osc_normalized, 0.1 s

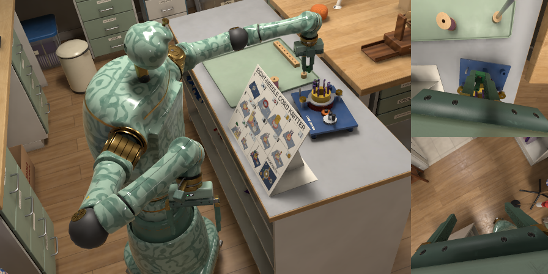R 345 -399 283, 10 -41 -91, -96 -26 1, 110. L 555 538 157, -1 -1 -100, 95 31 -1, 19. Base. Camera 659 -1030 1241, -27 69 -68, 96 25 -12

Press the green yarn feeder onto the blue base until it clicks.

[0.000, 0.000, 0.000, 0.000, 0.000, 0.000, -1.00, 0.058, -0.038, -0.030, -0.001, 0.003, 0.028, 0.81, 0.000, 0.000, 0.000]
